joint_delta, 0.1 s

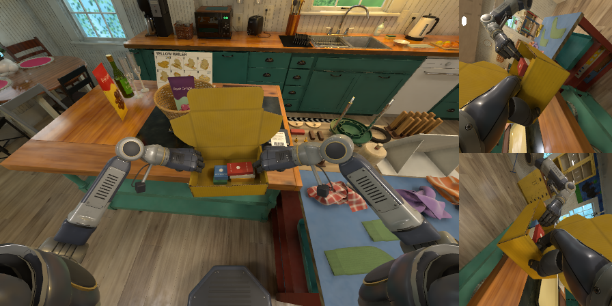R joints 66 56 -80 110 89 -66 -67, 443 -120 203, 40 18 -90, -8 98 16, 4, tips 16 37 124, 23 55 124, 7 56 125, -10 43 56, -22 42 51. L joints 61 45 -72 99 86 -74 -81, 467 125 163, 38 -22 -90, 15 97 -18, 3, tips 10 -36 122, 19 -55 124, 4 -53 127, -13 -53 124, -27 -56 109. Torso joints 680. Base. Head 0 49. Camera 113 -1 677, 65 0 -76, 0 -100 0

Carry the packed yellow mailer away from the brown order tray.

R491499502484502502490496t505528488i496480489m499490495r500499500l501500500 L489502504484501504491497t502471486i500515493m501514492r501507497l500500500 B500500500 E500500
